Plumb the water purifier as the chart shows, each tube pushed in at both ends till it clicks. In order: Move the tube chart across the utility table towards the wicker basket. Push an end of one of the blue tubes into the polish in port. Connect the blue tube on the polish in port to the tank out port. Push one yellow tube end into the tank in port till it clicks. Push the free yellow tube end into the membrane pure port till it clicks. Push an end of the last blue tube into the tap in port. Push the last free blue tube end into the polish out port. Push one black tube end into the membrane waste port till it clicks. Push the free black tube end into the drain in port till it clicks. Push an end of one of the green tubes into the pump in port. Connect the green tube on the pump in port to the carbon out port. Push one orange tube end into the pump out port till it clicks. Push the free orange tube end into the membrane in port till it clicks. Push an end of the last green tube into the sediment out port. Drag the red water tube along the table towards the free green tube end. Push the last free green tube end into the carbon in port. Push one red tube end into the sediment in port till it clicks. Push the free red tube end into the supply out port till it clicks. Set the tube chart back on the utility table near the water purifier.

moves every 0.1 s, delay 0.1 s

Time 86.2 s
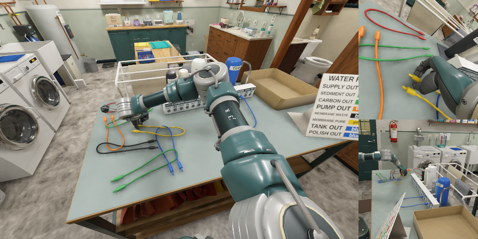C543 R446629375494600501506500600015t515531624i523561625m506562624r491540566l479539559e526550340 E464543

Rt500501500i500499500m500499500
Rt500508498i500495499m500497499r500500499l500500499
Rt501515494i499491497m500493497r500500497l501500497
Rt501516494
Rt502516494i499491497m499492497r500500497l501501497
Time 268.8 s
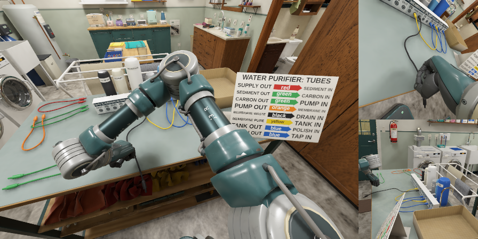C543 R448619317504600498549500587000t517541605i519552608m507544568r490541561l478540554e501538332 E464543

R503495498497530497500e487490491
R503495498498530497500
R503497498497530497500
R503497498497530498500
R504497498497530498500
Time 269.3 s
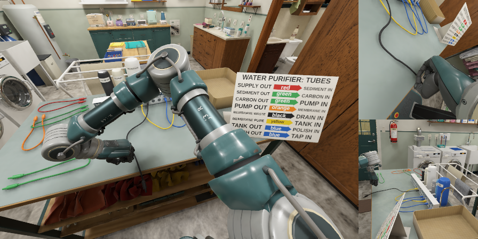C543 R450617316505599490587500549000t517541605i519552608m507544568r490541561l478540554e497537330 E464543

R504497498497530498500e501502501
R504498498497530499500e501495499
R504497498497530500500e506496502
R505498497496530500500
R505498498496530500500
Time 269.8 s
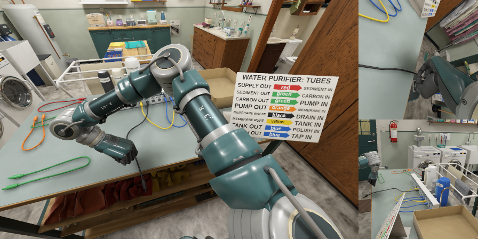C543 R452616315499599483600500496000t517541605i519552608m507544568r490541561l478540554e500537332 E464543

R504498498496530500500
R504498498497529501500
R505499497497529501500i501498498
R506499497497530502500
R506499497497530502500
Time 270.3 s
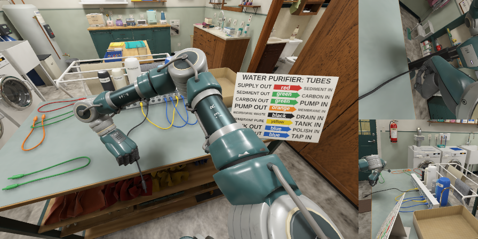C543 R454616315488597481586500449000t517541605i520552608m507544568r490541561l478540554e512540336 E464543

R505499497497530502500
R505499496497530502500i500498499
R505499496498530503500
R506499496498530503500
R506499496498530503500
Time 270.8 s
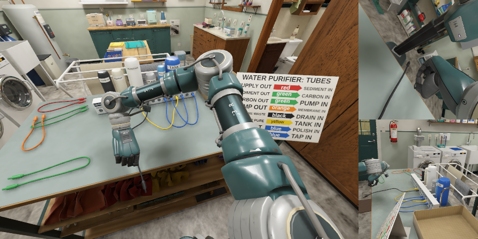C543 R456615314474596488542500409000t517541605i519552608m507544568r490541561l478540554e529542339 E464543

R505500496499530503500
R505500496499530504500
R505500495499529504500
R506499495500529504500
R506499495500530503500
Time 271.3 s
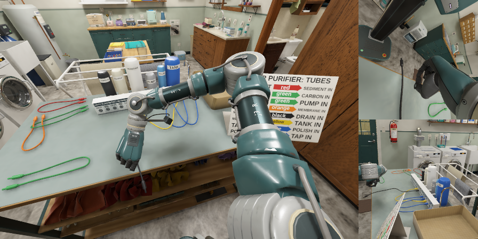C543 R459615312466594504489500401000t517541605i519552608m507544568r490541561l478540554e549542338 E464543

R506500494500530503500
R506500494501527503500
R506500494501521503500e525501492
R505499496501513502500i500497498e519507495
R503500497500506500500e510506498
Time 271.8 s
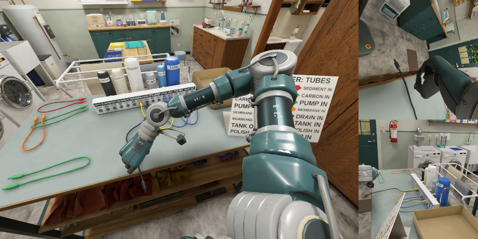C543 R461615311466592518453500411000t517541605i519552608m507544568r490541561l478540554e562541334 E464543

hold
R499500499500500500500
hold
hold
B500502497
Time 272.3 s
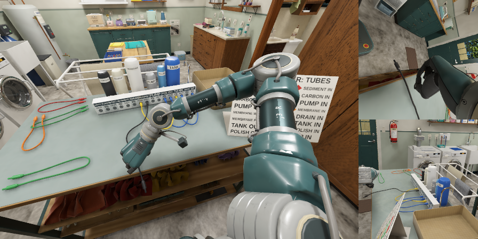C543 R461615311466592518453500412000t517541605i519552608m507544568r490541561l478540554e563541334 E464543

R500500498 B501509488
B502518474
B503528460
Ri501498498 B504537448
B505545438
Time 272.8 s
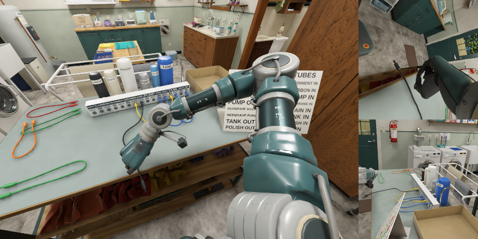C543 R461615311466592518453500412000t517541605i519552608m507544568r490541561l478540554e562541334 E464543

B507550430
Ri500498499 B508552425
B508554422
B508554422
B507552425
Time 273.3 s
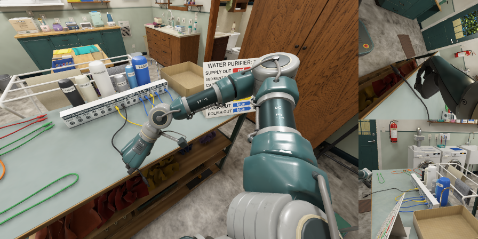C543 R461615311466592518453500412000t517541605i519552608m507544568r490541561l478540554e562541337 E464543

B507548431
B506542439
B505535449
B503527461
B501518474
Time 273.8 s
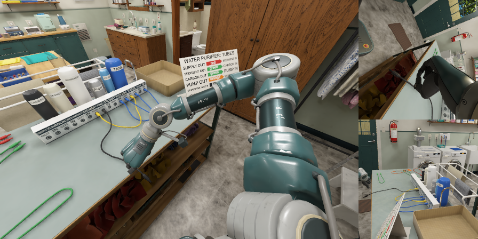C543 R462615312466592518453500412000t517541605i519552608m507544568r490541561l478540554e564542334 E464543

B500508487
hold
hold
hold
hold
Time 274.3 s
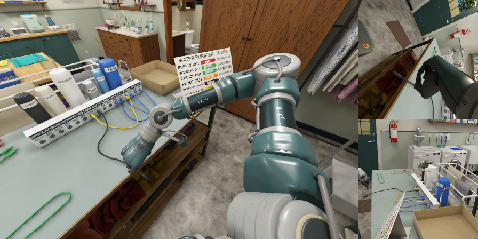C543 R462615311466592518453500412000t517541605i519552608m507544568r490541561l478540554e563541334 E464543

hold
hold
hold
hold
Rt501498504i500501503m500500502
Rt501488513i498516514m499499516l500500501
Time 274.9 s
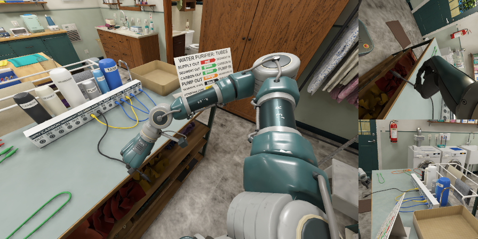C543 R462615311466592518453500412000t517540605i519553609m507543569r490541561l478540554e563541334 E464543

Rt499468520i500535518m498518544r500500502
Rt497459515i502544511m499551552l500500502
Rt499462505i503534502m500561537r500500502
Rt499479499i505516498m502545512r500500502l500500502
Rt499489498i504506499m501520500
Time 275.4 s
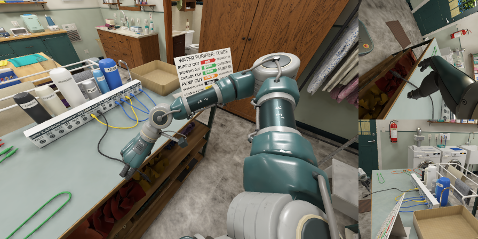C543 R462615311466592518453500412093t516493624i521602625m506600626r490541563l478540557e563541334 E464543

Rt499495499i503504499r500500502l500500502
hold
Rt500501500i500497500m500498500r500499502l501499502
R499506498t500507501i500491501m500492500
R498513498t500513501i500488500m500487500
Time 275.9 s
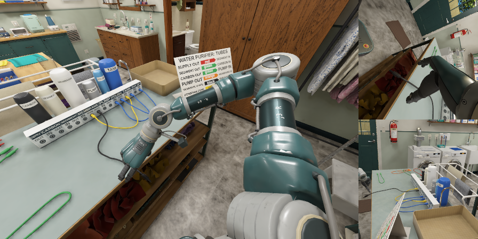C543 R461616311466592518453500412096t515491624i524600625m506603625r490540566l479539559e562542334 E464543

R497517498t500515501i500487500m500488500e497514504
R497516498t500513500i500488500m500488500e499515504
R499511498t500512500i500487500m500488500
Rt500514500i500487500m500488500
Rt500513500i500488500m500488500
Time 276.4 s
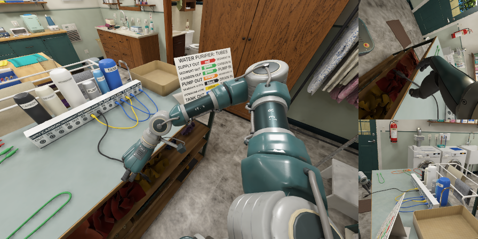C543 R461623311466592518453500412054t515512625i524579625m506583625r490540566l479539560e561546336 E464543

Rt500510500i500490500m500488500
Rt500507500i500495500m500494500
Rt500502500i500497500m500495500
Rt500503500m500497500
Rt500503499i500498500r500500499l500500499
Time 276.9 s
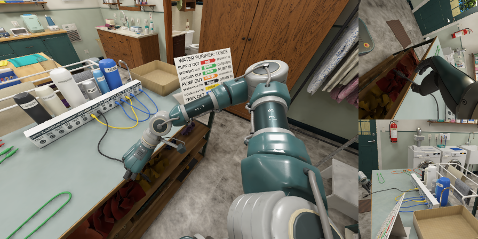C543 R461623311466592518453500412033t515523625i524570625m506571625r490540566l479539560e561546336 E464543

Rt500501500i500499500r499500500l500499500
hold
R500500498t499500500i500499500m500499500
R506504496500501499500t500505500i500496500m500495500
R513509493499502498500i500496500l500501500e511506497
R517512491499502498500t500501500i500499500m501500500e516514495
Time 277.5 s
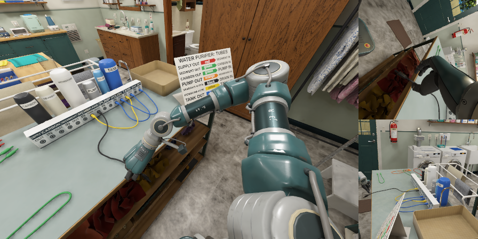C543 R464625309468593517452500413022t515528624i524565625m506565625r490540566l478539560e562547335 E464543

R518514491499502497500t500507498i500497499m500497499r500501499l500500499e517518495
R512515494499502498500t500501500i500499500m500499500r501500500l501500500e512517497
R503516497t500508498i499496499m500496499r501500499l501500499e502514500
R498515500t501512497i499494499m500494498r500500497l501500497
R497511500t500498501i500501501m500501501r499500500l500500501
